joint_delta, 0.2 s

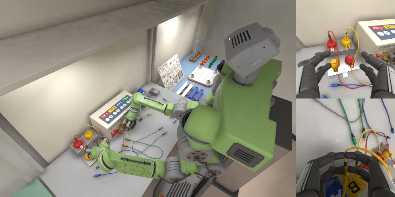R joints -16 10 38 50 63 -108 -36, 546 61 41, 0 50 -87, 3 87 50, 0, tips 19 -8 131, 18 5 130, -18 10 129, -18 -10 129. L joints 32 -36 73 70 64 -81 65, 559 319 163, 79 -23 -58, -26 -97 2, 77, tips 18 47 147, 18 -46 147, -18 -46 147, -18 47 147. Torso joints 721. Base. Camera 60 535 977, 41 -61 -68, -82 -58 3

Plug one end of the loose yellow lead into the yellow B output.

R501509496494500502497500t500519484i500472474m500474479r500527480 L500500500500500500500501t500501499i500500500m500500500r500500500 B500500500
